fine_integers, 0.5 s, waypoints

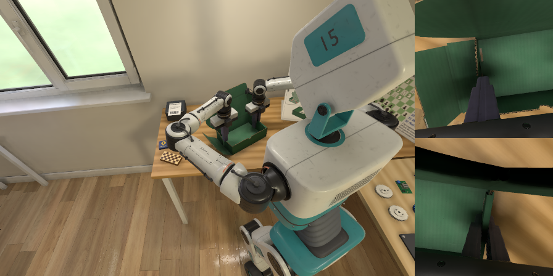R 524 -133 786, 1 0 -100, 7 -100 0, 9. L 487 88 831, 0 0 -100, 8 -100 0, 0. Base. Camera -159 433 1648, 63 -24 -74, -45 -89 -9
52447,-13279,78611,31389,1177,116,884,48749,8821,83117,31356,1202,-53,0,0,0,0

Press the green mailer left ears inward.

52416,-13286,78197,31437,980,-31,0,52197,9646,84168,31340,1215,2580,0,3,-10,-6
